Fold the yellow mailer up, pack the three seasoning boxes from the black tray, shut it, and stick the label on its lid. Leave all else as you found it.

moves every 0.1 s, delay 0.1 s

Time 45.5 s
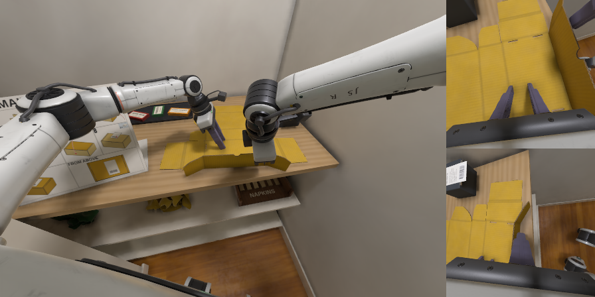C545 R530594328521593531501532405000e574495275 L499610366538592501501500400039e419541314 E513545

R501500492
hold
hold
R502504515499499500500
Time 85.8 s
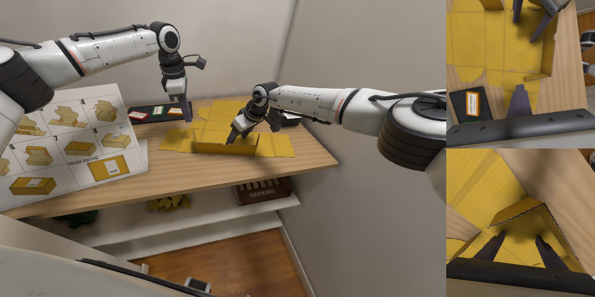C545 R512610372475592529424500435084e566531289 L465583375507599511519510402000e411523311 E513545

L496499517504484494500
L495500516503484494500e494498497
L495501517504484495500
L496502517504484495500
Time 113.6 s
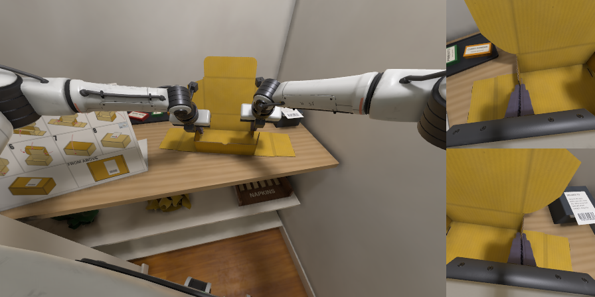C545 R532600382505583555600500491002e571521287 L474602379505582557600500491003e405529308 E513545

L501515503e503504502
L500522504e505505503
L499527503
L499527503
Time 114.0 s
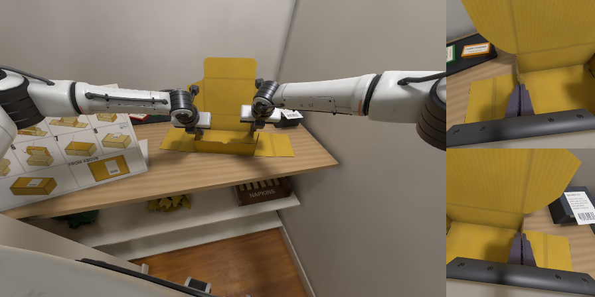C545 R532601382505582556600500491002e571521288 L474605381505581558600500491003e406531310 E513545

L499526503
hold
hold
hold
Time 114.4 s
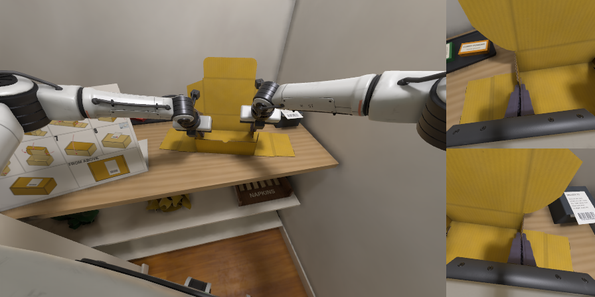C545 R532601382505583556600500491002e571521287 L474608381505581559600500492003e407532310 E513545

L499514500
R499510499
R499512498499500500500
R499515495502500500500
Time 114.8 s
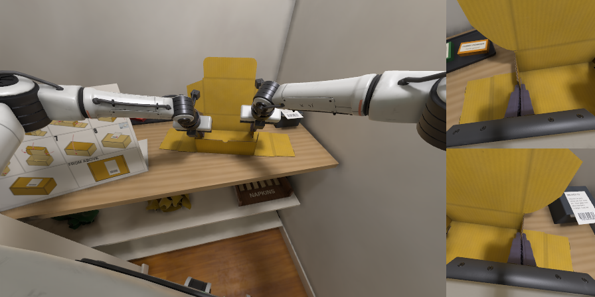C545 R532601381506582557600500490002e571521287 L474609381505582558600500492003e407532310 E513545

R499517494504499500500
R499519494503499500500e506506500
Re504509501
hold
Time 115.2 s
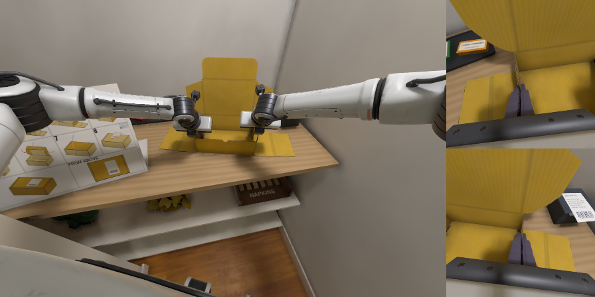C545 R532602381506576565600500491002e573520287 L474609381505582558600500492003e407532310 E513545

hold
R499518495498500500500
R499519495500500500500
R499520494501499500500
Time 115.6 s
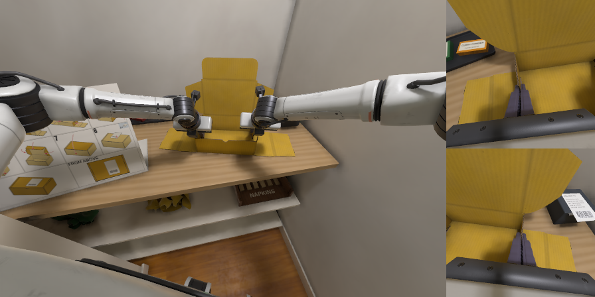C545 R532602380506574566600500490002e573519286 L474609381505581558600500492003e407532310 E513545

R499521495501499500500e504512502
R498520495500500500500e503512502
hold
hold
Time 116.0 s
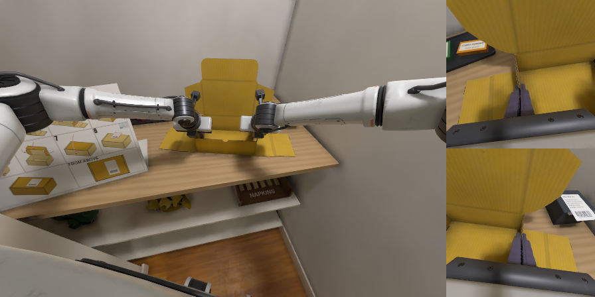C545 R532602380506572569600500491002e575521286 L474609381505581558600500492003e407533310 E513545

hold
R499515497 L499510500498501500490
R499511499498500500500
R499506501499500500500
R499503502500500500510
R499502502
R498502503
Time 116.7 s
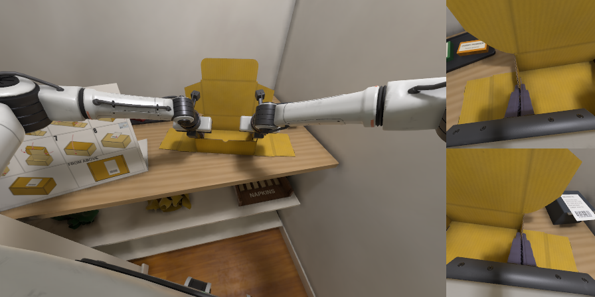C545 R532602380507572570600500491002e575520286 L474609381505581558600500491003e407532310 E513545

hold
R499500501499500500508
R501486498494500500500
R502471495489500501500 L499510500498500500500
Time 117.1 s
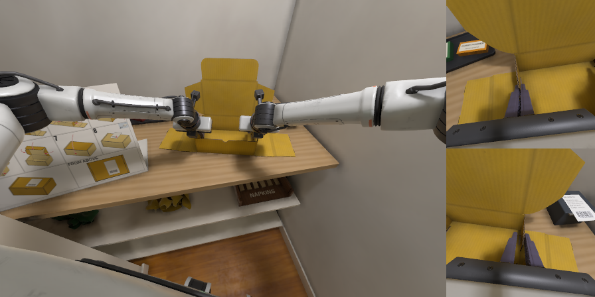C545 R531601380506573568600500491020e574519286 L474609381505581558600500491003e407532310 E513545

R501465493487500501500
R501468493487499501500
R500482496491499501500
hold
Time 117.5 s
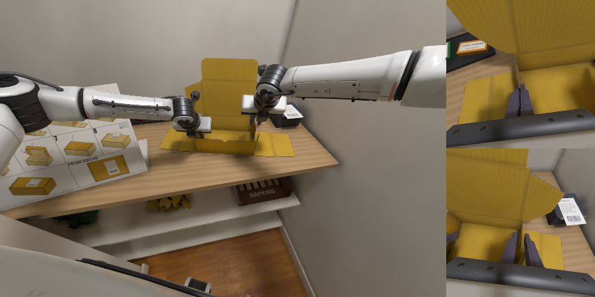C545 R532587377505584554600500492020e575513284 L474609381505581558600500491003e407532310 E513545

R499502501
hold
hold
hold
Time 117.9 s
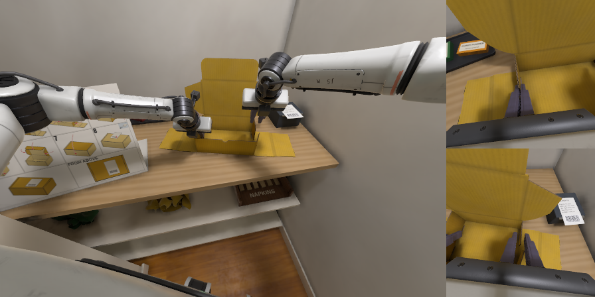C545 R531586376504585553600500492020e575513284 L474609381505581558600500491003e407532310 E513545

R500501501
hold
hold
R500501501
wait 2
R500517505506501499492
R500532509512501499500
R499539509513500499500
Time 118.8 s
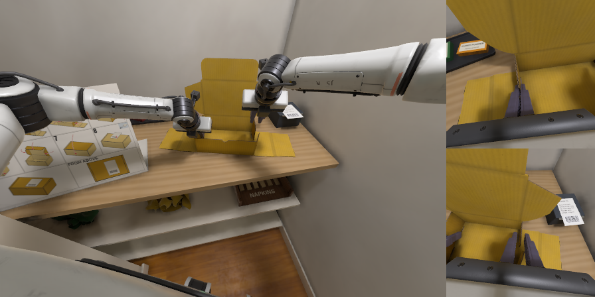C545 R531591378506581558600500491020e575515285 L474609381505581558600500491003e407532310 E513545

R499533507511500499510
R499506501502500500508
R500478496492500501500
R501465494487499501500
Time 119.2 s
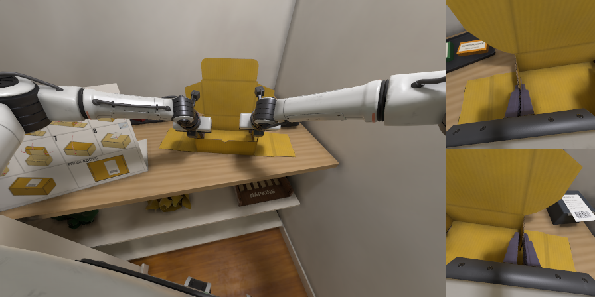C545 R531597379506575566600500490012e574516285 L474609381505581558600500491003e407532310 E513545

R504468492487499501480
R520481488496502498500
R536496487505504495500
R542511495508502497500
